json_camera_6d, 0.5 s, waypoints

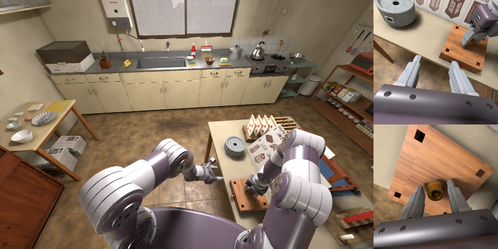R 372 389 794, 0 70 72, 70 51 -50, 46. L 175 279 772, 71 25 65, 37 66 -65, 57. Base. Camera 1670, 0 -70 -71
{"right": {"position": [0.372, 0.389, 0.794], "rotation": [0.715, -0.503, 0.485, 0.699, 0.512, -0.499], "gripper": 0.046}, "left": {"position": [0.175, 0.279, 0.772], "rotation": [0.598, -0.707, -0.378, 0.368, 0.661, -0.655], "gripper": 0.057}, "base": [0.000, 0.000, 0.000]}

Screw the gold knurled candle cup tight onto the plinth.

{"right": {"position": [0.372, 0.389, 0.794], "rotation": [0.717, -0.504, 0.482, 0.698, 0.509, -0.504], "gripper": 0.023}, "left": {"position": [0.175, 0.279, 0.772], "rotation": [0.598, -0.707, -0.378, 0.368, 0.661, -0.655], "gripper": 0.057}, "base": [0.000, 0.000, 0.000]}
